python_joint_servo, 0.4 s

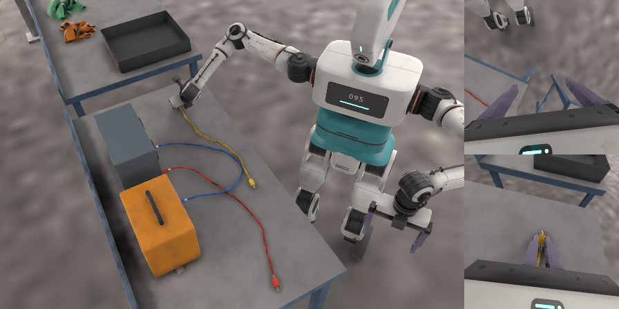R joints 78 108 -105 94 50 -79 -63, 148 -784 878, -31 -60 -74, -88 47 0, 15. L joints 105 42 -93 85 101 -98 44, 516 242 1041, 0 0 -100, 0 100 0, 128. Torso joints 367. Base. Camera 1212 156 2093, -56 -35 -75, -48 88 -5
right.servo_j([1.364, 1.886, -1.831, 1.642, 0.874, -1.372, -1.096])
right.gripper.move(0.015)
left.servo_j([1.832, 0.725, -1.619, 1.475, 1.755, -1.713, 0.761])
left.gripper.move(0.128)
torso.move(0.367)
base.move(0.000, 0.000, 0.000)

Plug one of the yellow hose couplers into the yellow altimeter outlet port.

right.servo_j([1.363, 1.906, -1.791, 1.679, 0.864, -1.390, -1.134])
right.gripper.move(0.000)
